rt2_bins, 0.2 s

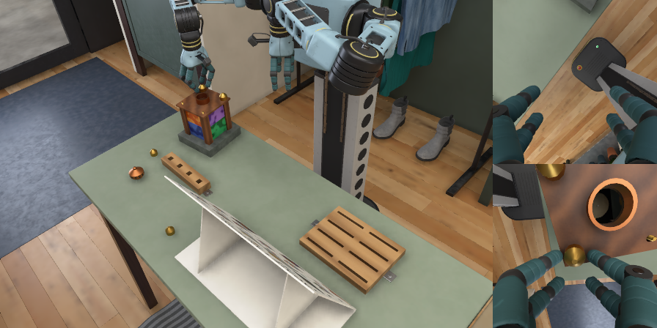R 362 -231 166, 0 -2 -100, 100 -7 0, 27, tips 19 -21 131, 19 22 132, -19 21 131, -19 -21 131. L 252 52 251, 0 0 -100, -78 -63 0, 79, tips 19 48 131, 19 -48 131, -19 -48 131, -19 48 131. Base. Camera 988 817 895, -44 -59 -67, -75 66 -10

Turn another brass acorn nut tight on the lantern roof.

0 133 129 128 129 129 200 193 128 128 128 128 128 128 128 128 128 128 127 128 128 128 128 128 128 128 73 128 128 128 128 128 128 128 128 128 128 128 128 128 128 128
